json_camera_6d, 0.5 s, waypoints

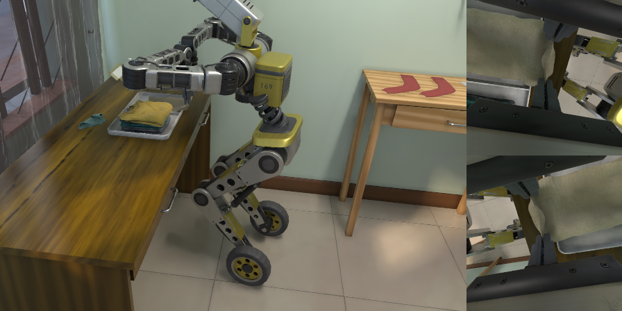R -182 -271 1746, 0 93 38, -99 -4 12, 2. L -190 -227 1672, 4 80 61, 99 5 -13, 3. Base. Camera 1484, 5 -86 -51
{"right": {"position": [-0.182, -0.271, 1.746], "rotation": [-0.125, 0.373, -0.919, -0.992, -0.044, 0.118], "gripper": 0.002}, "left": {"position": [-0.190, -0.227, 1.672], "rotation": [0.139, -0.604, 0.785, 0.990, 0.055, -0.133], "gripper": 0.003}, "base": [0.000, 0.000, 0.000]}

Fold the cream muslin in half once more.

{"right": {"position": [-0.184, -0.275, 1.743], "rotation": [-0.126, 0.373, -0.919, -0.992, -0.036, 0.122], "gripper": 0.002}, "left": {"position": [-0.193, -0.231, 1.669], "rotation": [0.138, -0.609, 0.781, 0.989, 0.043, -0.141], "gripper": 0.002}, "base": [0.000, 0.000, 0.000]}
